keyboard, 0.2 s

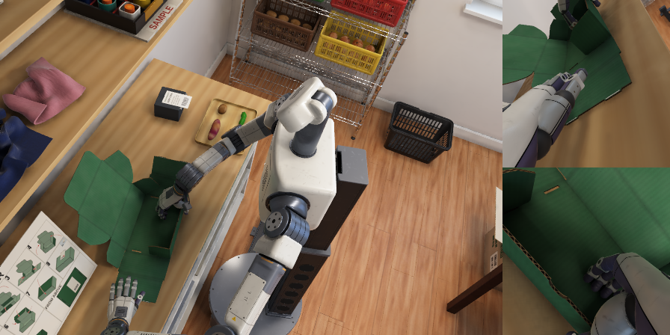R -57 1486 883, 29 96 2, -95 29 -11, 65, tips 15 9 124, 21 92 125, 4 87 126, -13 83 122, -28 85 109. L -176 1510 515, -8 97 22, -1 22 -98, 29, tips 56 -104 74, 27 -143 97, 5 -153 101, -18 -145 98, -40 -123 85. Base. Camera 2366, 12 79 60, 99 -15 0

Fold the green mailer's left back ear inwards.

R> x3 L> a42 f3 w3 j7
